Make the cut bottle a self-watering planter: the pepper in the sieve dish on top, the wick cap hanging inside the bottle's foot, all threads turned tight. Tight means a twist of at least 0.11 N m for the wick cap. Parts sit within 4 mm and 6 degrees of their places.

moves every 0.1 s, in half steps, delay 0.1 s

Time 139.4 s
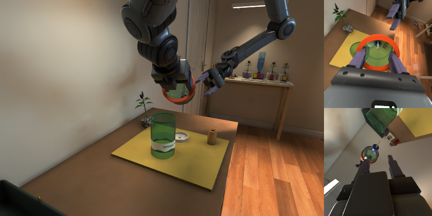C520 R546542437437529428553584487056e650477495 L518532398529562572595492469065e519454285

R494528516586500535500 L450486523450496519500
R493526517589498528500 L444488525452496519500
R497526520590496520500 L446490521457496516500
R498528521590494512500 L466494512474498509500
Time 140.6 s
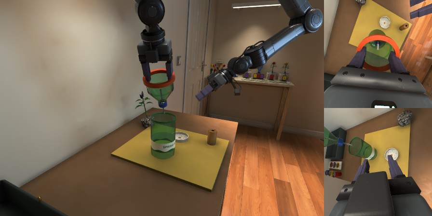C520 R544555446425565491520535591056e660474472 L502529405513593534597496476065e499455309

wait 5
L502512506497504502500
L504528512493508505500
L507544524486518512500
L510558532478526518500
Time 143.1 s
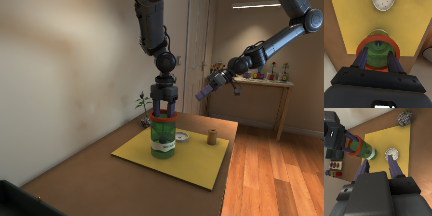C520 R544555446425565491520535591056e660474472 L506568417499600500581501442055e497467351

hold
hold
R489506495510492497490 L500482500
R477510489524480493500 L500462503503500500500
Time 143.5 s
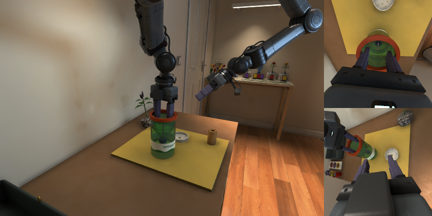C520 R544555446425565491519534592056e660474472 L506568417499600500581500442048e497467351

R463504475538466485500 L488440514508496504500
R456496465549452480500 L478430528513490508500
R454498466552442473500 L456446546519484513500
R461510476550440467500 L436470558526478516500
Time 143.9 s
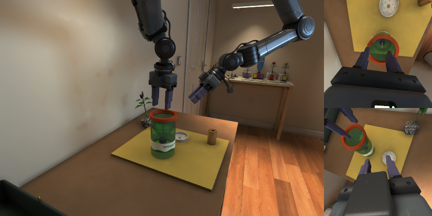C520 R535556440436576493492503600046e653481470 L503555422495600508584509446048e494462348

R470528492543440464500 L421482551532476517500
R475546506537440462500 L408486533534474517500
R481562521528446460500 L404486514535474514500
R486572529521454461500 L404484492534478513500
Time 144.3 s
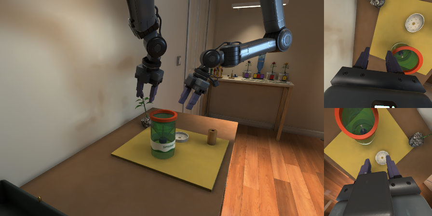C520 R528563440462592496447482583046e634493473 L485551431479594528590530467048e493461342

R494580533514462465500 L408480474531480510500
R497582534511466467500 L410476463527482508500
R502584533507470468500 L412474462525484507500
R499578530505476472500 L417474466523486505500
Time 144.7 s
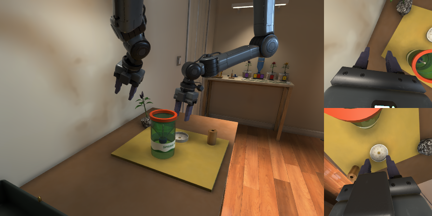C520 R527581447489599499422492562046e618499471 L465546426468584543591541489048e494458326

R503558518503486483500 L441480476517490503500
R503534508501494494500 L465488488
R504516502 L486494500503498500500
R498504501500500500500 L496498501
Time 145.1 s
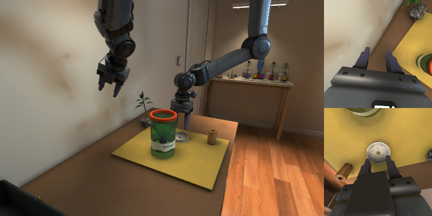C520 R528593450500600500416500554046e609501468 L453542421463579549590543498048e495456319

hold
hold
R500518500
R500538500
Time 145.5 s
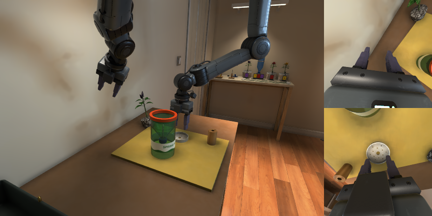C520 R527593450500600500416500554046e608501468 L453542422463579549590543499048e495456319

R498548501
R498546501500500500518
R500532500
R500518500
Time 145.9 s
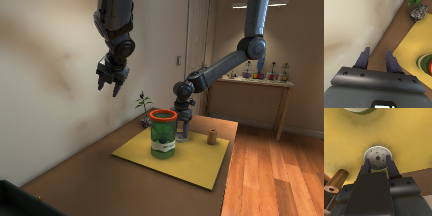C520 R527603451500600500416500554046e604501467 L453542422463579549590543499048e495456319

R500508500
hold
hold
hold
hold
